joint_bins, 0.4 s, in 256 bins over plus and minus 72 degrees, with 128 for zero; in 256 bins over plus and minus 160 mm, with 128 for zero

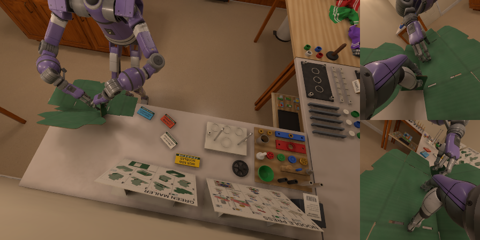R joints 66 31 -41 97 70 -74 -37, 499 -61 834, 2 3 -100, 22 97 4, 96, tips 15 -13 123, 21 105 124, 4 107 125, -13 107 122. L joints 81 39 -53 91 83 -70 -42, 541 106 877, 7 0 -100, -20 98 -1, 16, tips 13 -48 122, 21 -60 123, 4 -100 125, -12 -72 122. Torso joints 407. Base. Camera 987 593 1826, -42 -2 -91, -16 99 5

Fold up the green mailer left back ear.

128 128 128 128 128 128 128 237 128 129 128 128 128 128 128 128 128 128 128 128 126 129 128 131 126 130 130 5 128 128 128 128 128 128 128 128 128 128 128 128 128 128 128 128
